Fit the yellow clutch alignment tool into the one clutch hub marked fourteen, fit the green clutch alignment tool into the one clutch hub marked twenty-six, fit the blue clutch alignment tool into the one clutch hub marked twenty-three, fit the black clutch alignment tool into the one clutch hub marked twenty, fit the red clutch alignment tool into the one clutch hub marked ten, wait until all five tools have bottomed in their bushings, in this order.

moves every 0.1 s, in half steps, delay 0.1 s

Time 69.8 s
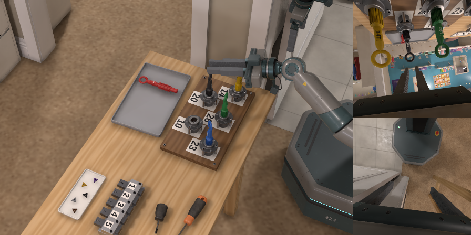C552 R617899657500600500456500410128e658859726 L525846574407532520478499402021e644858501

L451498525486486452500
L448500526486488450500
L446504527486492450500
L443504529486494450500
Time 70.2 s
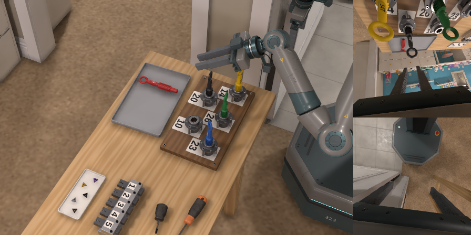C552 R617899657500600500456500410128e658859726 L517847577417554512484497401030e613853508

L441508530487498448500
L438510533489500448500
L435516535489504448500
L432522538490506451500
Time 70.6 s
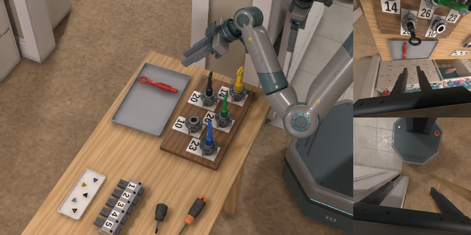C552 R617899657500600500456500410128e658859726 L506849582436577506483494402030e590845521

L429528539490508451500
L429536539487510452500
L429548539487514452500
L432560538487516454500
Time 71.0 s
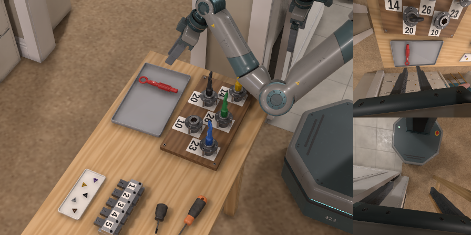C552 R617899657500600500456500410128e658859725 L494856589461592503476493403030e574836537

L437576535486516456500
L444590531485516460500
L457598524485516462500
L468600517485516466500
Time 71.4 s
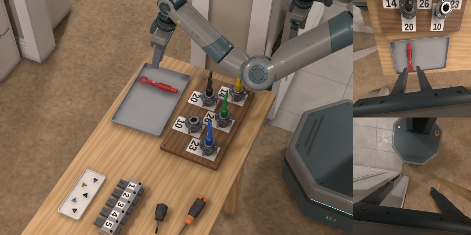C552 R617899657500600500456500410128e658859725 L484870594486599498465493407030e564827554

L482588511489512476500
L490572505
L498546501497504497500
hold
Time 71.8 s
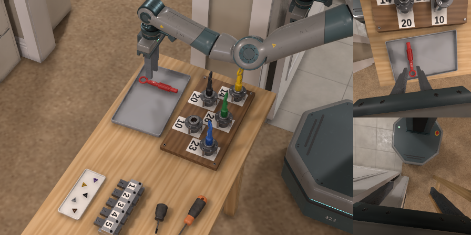C552 R617899657500600500456500410128e658859725 L481883596497600493459493409030e560823565

hold
hold
L504498501499500502500
hold
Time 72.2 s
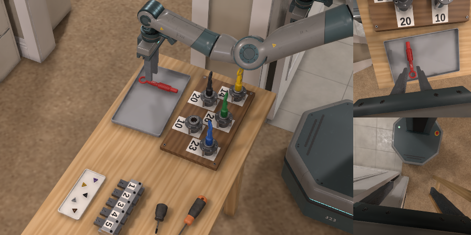C552 R617899657500600500456500410128e658859725 L481884596497600493459492409030e561824565

hold
hold
hold
L502522499
L501546498
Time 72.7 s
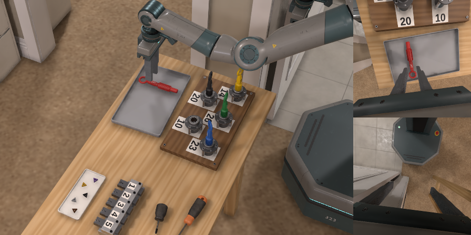C552 R617899657500600500456500410128e658859725 L481885595497600493459492409030e561824565

L501560496
L501552498
L502532499
L504514501
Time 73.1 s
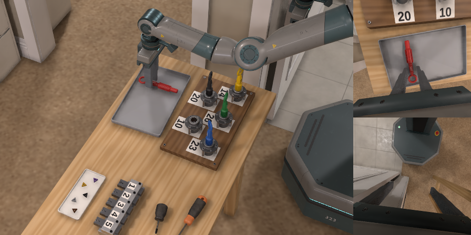C552 R617899657500600500456500410128e658859725 L481894595497600493459492409030e562826567

hold
L504498501500500500470
L504496501
hold
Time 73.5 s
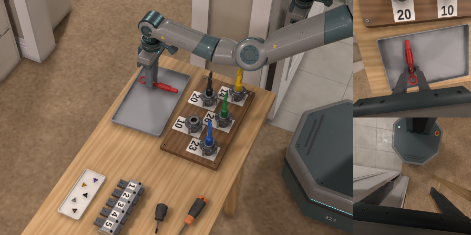C552 R617899657500600500456500410128e658859725 L481894595497600493459492409012e562827567

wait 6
L504496501
hold
hold
L504474499503500505500
L506452495505502510500
L509428490513504521500
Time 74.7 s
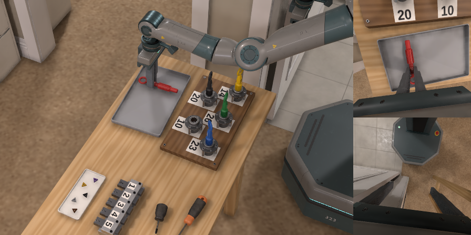C552 R617899657500600500456500410128e658859725 L481891595494600494459492409012e563828564

L514420483518506531500
L520414477524506537500
L524410470528506540500
L531410461528508540500
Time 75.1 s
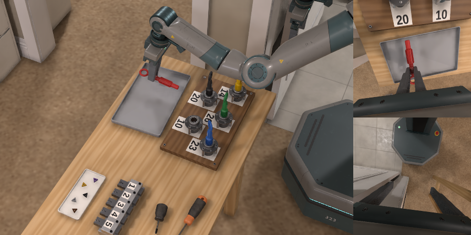C552 R617899656500600500456500410128e658859725 L483878592475597506457495410012e570835545

L535414454527508542500
L539420449527508542500
L542426444527508542500
L545430441527508542500
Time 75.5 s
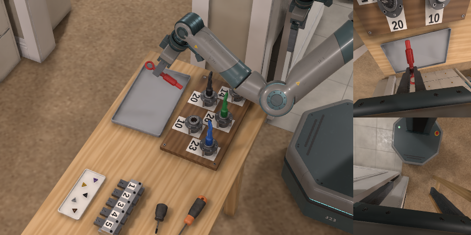C552 R617899657500600500456500410128e658859726 L488866585456588520455498411012e584840524

L547434437527508542500
L547438435527508542500
L550442434527508542500
L552448432526508544500
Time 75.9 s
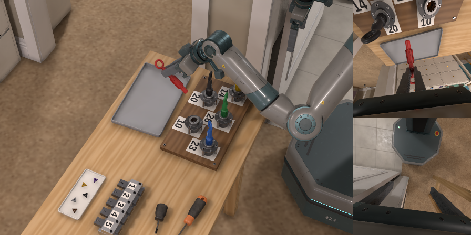C552 R617899657500600500456500410128e658859726 L496855573437569536450500413012e603843505

L553450428526508544500
L554456425526506544500
L555458423526506544500
L555466423526506544500
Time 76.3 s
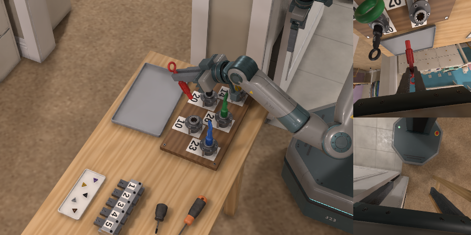C552 R617899657500600500456500410128e658859726 L504848563426549547447501416012e627848495

L553474424526506544500e633530490
L546488431527506542500e617534508
L540502439527506542500e596552536
L529518452526504539500
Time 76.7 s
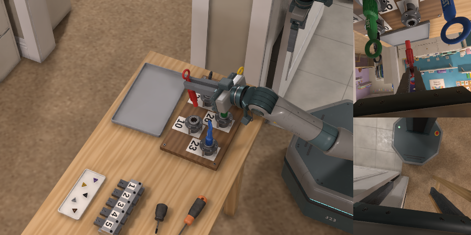C552 R617899657500600500456500410128e658859726 L512844551420522556442500418012e648853495

L521532467522504536500
L512540483517502526500
L507542496
L504532501
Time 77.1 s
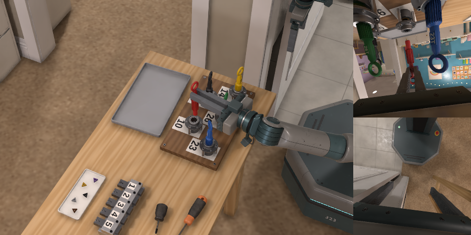C552 R617899657500600500456500410128e658859726 L515851545420499559441500420012e653866510

hold
hold
hold
hold
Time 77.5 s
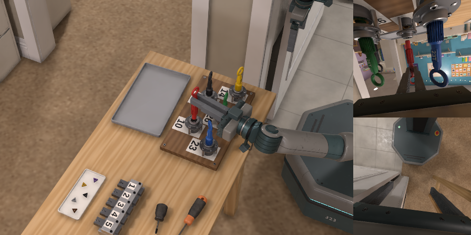C552 R617899657500600500456500410128e658859726 L515853545420499559441500420012e653867512

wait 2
L502500501
L502506501501500502500
L502510499
L502512499
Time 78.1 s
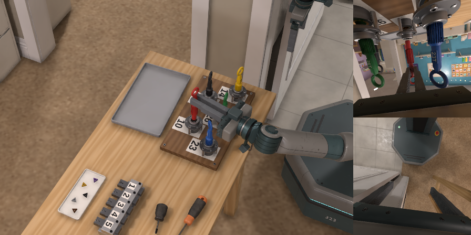C552 R617899657500600500456500410128e658859726 L515854545420498559441499420012e653868513

L501510498502500501500
L501510498
L500510500
L502512501
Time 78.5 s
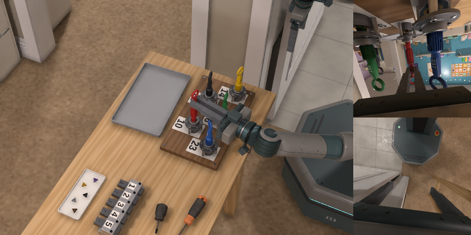C552 R617899657500600500456500410128e658859726 L515857545420498559441500420012e653869515

L502512501
L504512501
L502512501
L504512501
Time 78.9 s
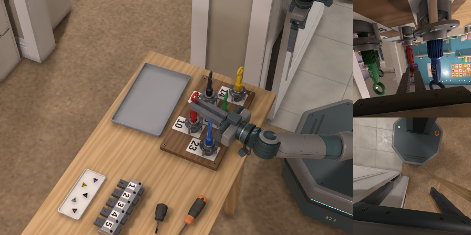C552 R617899657500600500456500410128e658859726 L515860545420498559441500420012e653870517

L502512501
L504512501
L502512501e501502502
L502512501
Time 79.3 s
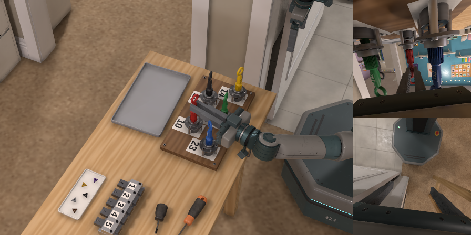C552 R617899657500600500456500410128e658859726 L515862545420497559441500420012e653871518

L502514501
L501516502
L499520502
L500500500500500500500
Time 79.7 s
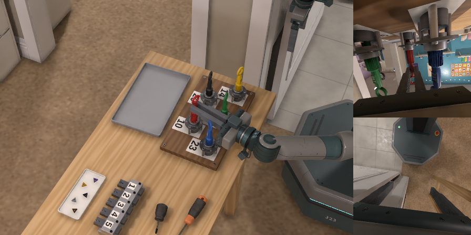C552 R618899657500600500456500410128e658859726 L516862544420496559441499419012e653871519

L499500502499500498500
hold
L499500502
hold
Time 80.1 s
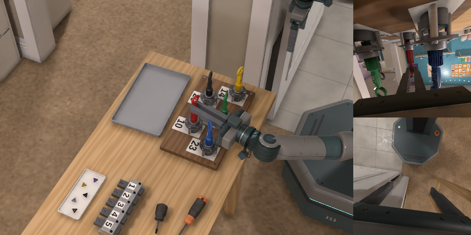C552 R617899657500600500456500410128e657860726 L515862544420497559441500420012e653871518

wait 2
L499502502500498500500
L499502502500496500500
L499504502500494500500
L499504504498492499500
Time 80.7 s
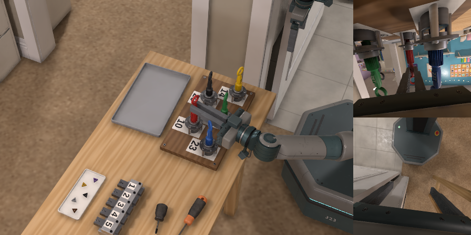C552 R617899657500600500456500410128e657860726 L515863544419498558442500419012e654871518

L499500502500496500500
L501500502499500502500
L502502501501506502500
L503504503499508502500
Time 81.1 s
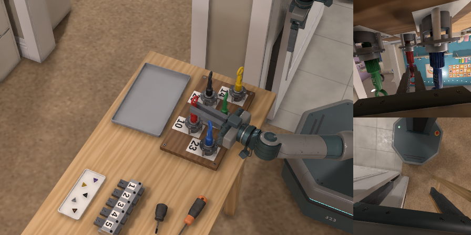C552 R617899657500600500456500410128e657859726 L515863545418498557443500418012e654871519

L501506502500510500500
L501506502500510500500
hold
L502506501500502500500
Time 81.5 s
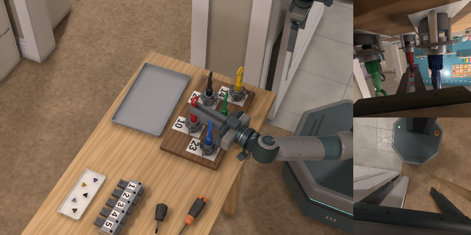C552 R617899657500600500456500410128e658859726 L515864545421497561439500421012e652871518

L502502501500498500500
L502502501500494500500
hold
L502496501500496500500
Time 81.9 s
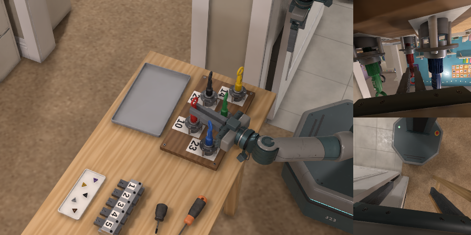C552 R617899657500600500456500410128e658860726 L515865545420497559441500420012e653872519

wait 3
L502498501
L502504501
L502508501
L502514501
L502516501
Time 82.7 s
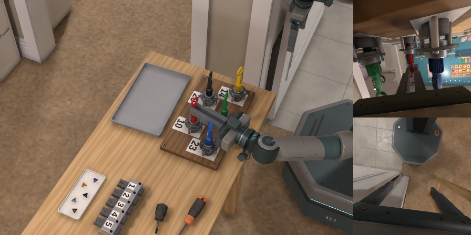C552 R617899657500600500456500410128e658859726 L515866545420497559441500420012e653872520

L502508501
L502498501
L502496501
hold
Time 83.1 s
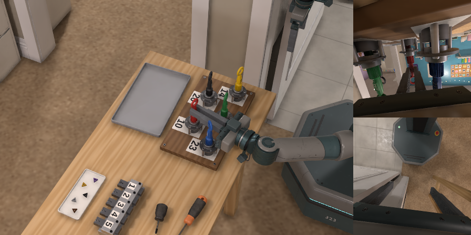C552 R617899657500600500456500410128e658860726 L515866545419497559441500419012e653872521

hold
L502496501500500500515
L502496501500500500509
L504496501
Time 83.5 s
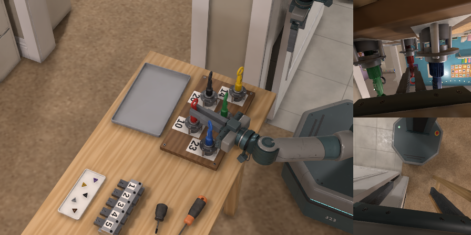C552 R617899657500600500456500410128e658860726 L515866545420497559441500420025e653872520

L519492493
L539482481498498499500
L557458469495498494500
L568432462493500489500
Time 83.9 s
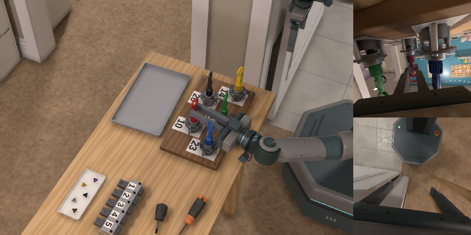C552 R617899657500600500456500410128e658860726 L520864542419499559441500419021e658871518

L571406461490500484500e566418386
L568390462486500483540
L561386466487500481540
L555388471487502481540
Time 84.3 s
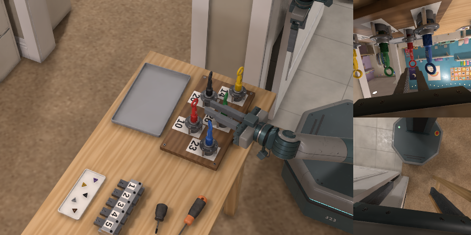C552 R617899656500600500456500410128e658859726 L531848535419511558442500419057e669856498

L542410477487502481540
L530432484488502484540
L517460493491502489532
hold
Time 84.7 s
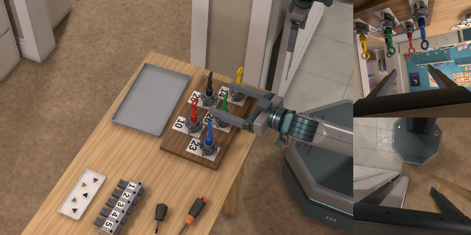C552 R617899657500600500456500410128e658859726 L536836532421523557441500419128e671839484

L504492501498500499500
hold
hold
hold
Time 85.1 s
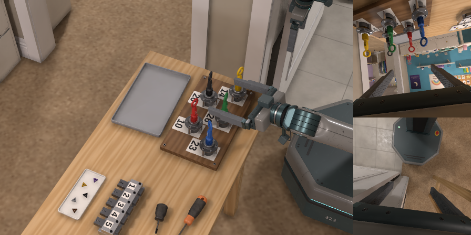C552 R617899657500600500456500410128e658859726 L536835532422524557441500419128e671838484

hold
hold
hold
hold
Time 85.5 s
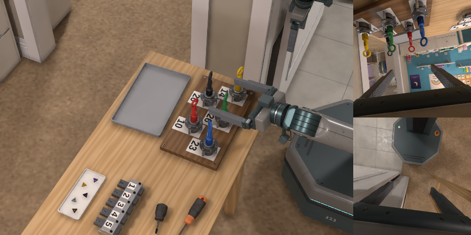C552 R617899657500600500456500410128e658859726 L536835532421524557441500419128e671838484

hold
hold
hold
hold
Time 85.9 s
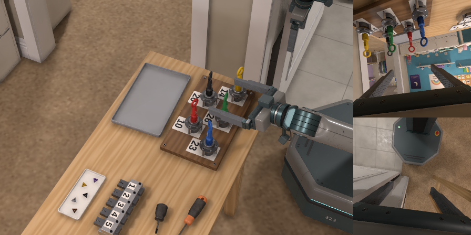C552 R617899657500600500456500410128e658859726 L536835532421524557441500419128e671838484

hold
hold
hold
hold
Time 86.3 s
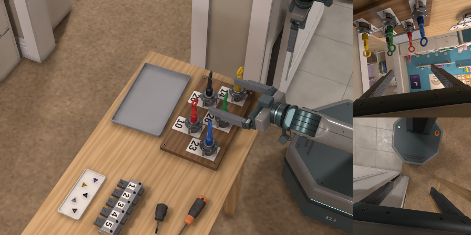C552 R617899657500600500456500410128e658859726 L536835532421524557441500419128e671838484

hold
hold
hold
hold
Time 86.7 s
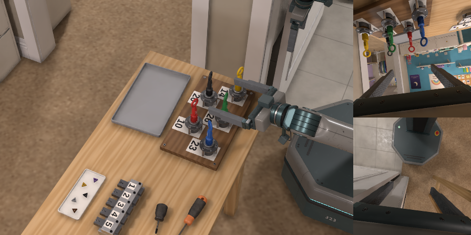C552 R617899657500600500456500410128e658859726 L536835532421524557441500419128e671838484

done
